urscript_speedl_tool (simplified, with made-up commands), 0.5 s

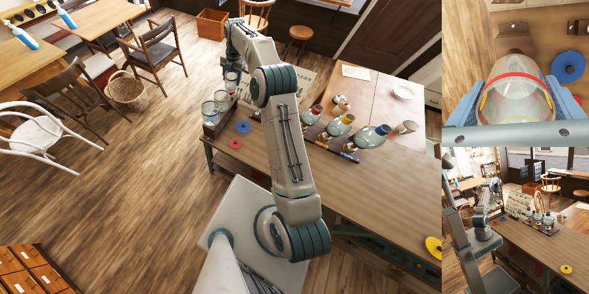R 55 523 652, 0 100 0, 86 0 -51, 68. Base. Camera 1521, 0 89 45, 100 0 0

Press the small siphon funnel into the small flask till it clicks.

speedl(in_tool([0.028, 0.141, -0.113, 0.00, 0.00, 0.00]), a=5)
rq_move(120)
set_base([0.000, 0.000, 0.000])
